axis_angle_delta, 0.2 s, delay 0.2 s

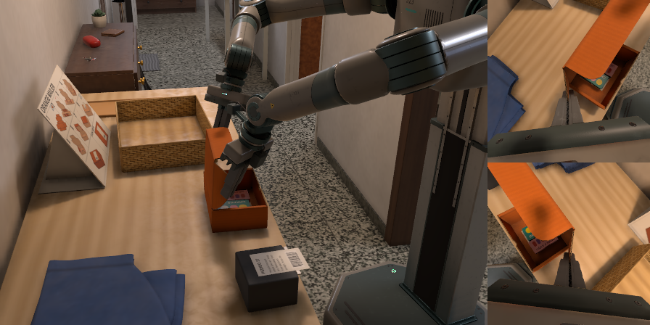R 628 -214 135, 36 19 -91, 56 -83 4, 2. L 688 47 135, 24 -33 -92, -87 -49 -5, 2. Base. Camera 1075 1109 788, -33 -83 -45, -93 37 0

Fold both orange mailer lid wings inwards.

right position: -1.0 1.8 -0.3; rotation: 0.05 -0.10 -0.99 21.7; gripper: 0.0
left position: -1.7 -1.2 -0.2; rotation: -0.09 -0.07 0.99 21.7; gripper: 0.0
base: 0.0 0.0 0.0
